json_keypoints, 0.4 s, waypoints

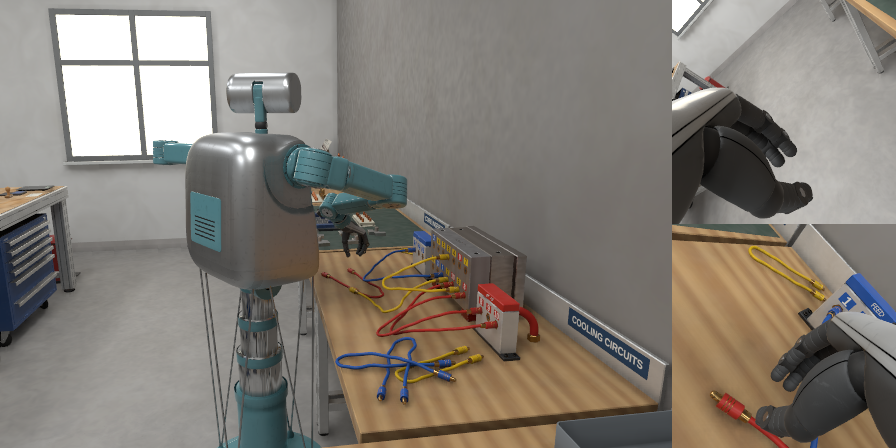R 430 18 86, 4 9 -100, 97 -23 2, 27, tips 15 26 124, 21 68 125, 4 68 125. L 274 505 238, 0 0 -100, -34 -94 0, 28, tips 15 -25 124, 21 -68 125, 4 -69 125. Base. Camera -826 -1318 622, 64 73 -23, 75 -66 -1
{"right": {"points": [425.3, 7.3, 205.4, 406.8, 23.7, 85.6, 452.9, 12.7, 86.3], "thumb": [14.9, 25.7, 124.4], "index": [20.9, 67.7, 125.3], "middle": [4.0, 68.5, 125.0]}, "left": {"points": [273.9, 504.5, 358.0, 265.9, 482.1, 237.9, 282.5, 527.3, 238.0], "thumb": [15.0, -25.5, 124.5], "index": [21.0, -68.5, 125.1], "middle": [4.1, -68.7, 124.8]}, "base": [0.0, 0.0, 0.000]}

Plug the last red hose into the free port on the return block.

{"right": {"points": [427.6, 14.0, 133.6, 409.2, 30.5, 13.8, 455.3, 19.6, 14.5]}, "left": {"points": [274.2, 504.5, 358.0, 266.2, 482.1, 237.9, 282.7, 527.2, 238.0], "thumb": [14.9, -24.7, 124.5], "middle": [3.9, -69.4, 124.6]}, "base": [-0.1, -0.1, 0.000]}
